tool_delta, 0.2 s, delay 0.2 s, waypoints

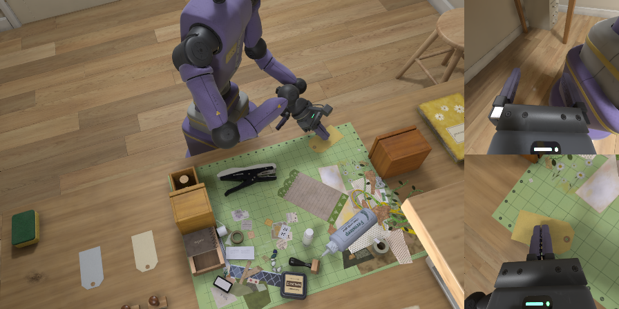R 216 996 674, 64 67 -38, -51 0 -86, 2. L 62 1181 867, -62 30 -72, -69 22 69, 68. Camera 1771, -6 85 53, 100 7 0

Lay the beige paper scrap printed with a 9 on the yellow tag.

R493499506500500500517 L500500501500500500500
